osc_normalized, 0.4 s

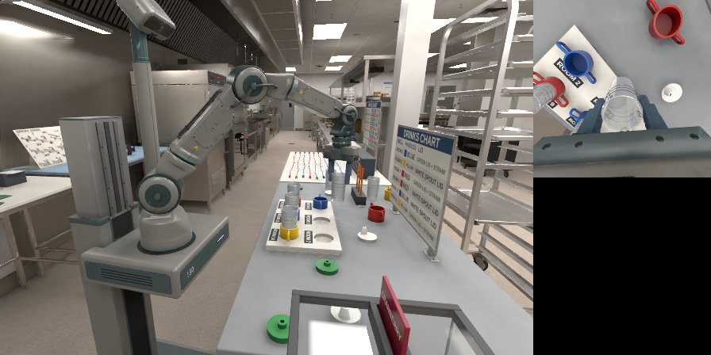R 549 329 165, -1 0 -100, 89 -45 0, 51. Base. Camera 537 -639 422, -25 93 -26, 97 25 0

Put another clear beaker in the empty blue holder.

[-0.299, 0.432, -0.003, 0.000, 0.000, 0.000, 0.13, 0.000, 0.000, 0.000]
